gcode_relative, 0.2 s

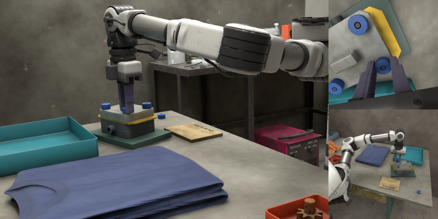R 736 -19 99, 0 -1 -100, -44 90 -1, 23. Base. Camera 696 1056 328, -5 -97 -22, -100 6 -6

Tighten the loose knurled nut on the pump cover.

G91 G1 X-0.1 Y0.1 Z-0.3 A0.2 B-0.1 C-23.1 S0.0
